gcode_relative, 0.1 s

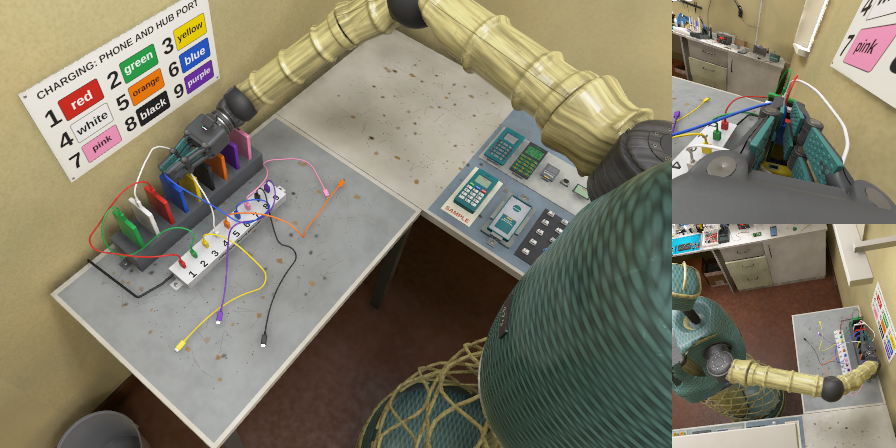R 899 -229 182, 33 93 -18, 94 -33 1, 11. Camera 382 350 1117, 11 -52 -84, -94 -32 7

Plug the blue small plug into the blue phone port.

G91 G1 X0.1 Y0.0 Z1.9 A0.0 B0.0 C0.0 S1.6
